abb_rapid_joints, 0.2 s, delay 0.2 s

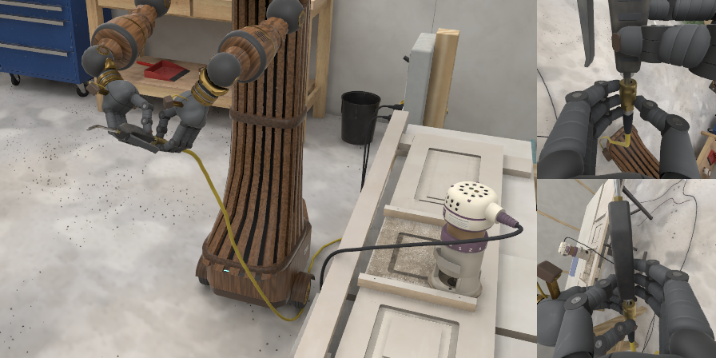R joints 42 -6 40 54 -53 65, 778 6 1025, 48 73 -49, 31 -66 -69, 17, tips 0 -19 145, 23 16 146, 0 16 146, -23 16 146. L joints 43 -6 44 -148 74 -121, 716 29 982, 18 -59 -78, -53 -73 43, 14, tips 0 19 144, 23 -15 146, 0 -13 146, -23 -10 146. Torso joints 944. Camera 1917 706 1611, -84 -29 -47, -34 94 3
T_ROB_R: MoveAbsJ [42.4,-6.5,39.9,54.0,-53.2,65.3], vmax, fine, tool0;
T_ROB_R: g_MoveTo 17.5;
T_ROB_R: Set_thumb [0.0,-19.2,144.7];
T_ROB_R: Set_index [23.0,16.0,145.9];
T_ROB_R: Set_middle [0.0,16.0,146.0];
T_ROB_R: Set_ring [-23.0,16.0,146.2];
T_ROB_L: MoveAbsJ [42.8,-6.3,43.7,-147.7,74.2,-121.0], vmax, fine, tool0;
T_ROB_L: g_MoveTo 14.3;
T_ROB_L: Set_thumb [0.0,18.7,143.9];
T_ROB_L: Set_index [23.0,-15.2,146.3];
T_ROB_L: Set_middle [0.0,-13.3,145.6];
T_ROB_L: Set_ring [-23.0,-9.5,145.8];
Set_torso [944.2];

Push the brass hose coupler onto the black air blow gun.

T_ROB_R: MoveAbsJ [40.5,-6.8,42.4,53.2,-54.0,65.9], vmax, fine, tool0;
T_ROB_R: g_MoveTo 2.8;
T_ROB_R: Set_thumb [0.0,13.4,128.3];
T_ROB_R: Set_index [23.0,-4.5,136.3];
T_ROB_R: Set_middle [0.0,-4.9,136.8];
T_ROB_R: Set_ring [-23.0,-3.5,138.2];
T_ROB_L: MoveAbsJ [44.4,-6.3,42.1,-147.6,73.7,-120.6], vmax, fine, tool0;
T_ROB_L: g_MoveTo 0.0;
T_ROB_L: Set_thumb [0.0,-12.2,128.1];
T_ROB_L: Set_index [23.0,1.8,139.4];
T_ROB_L: Set_middle [0.0,3.6,138.5];
T_ROB_L: Set_ring [-23.0,14.2,132.0];
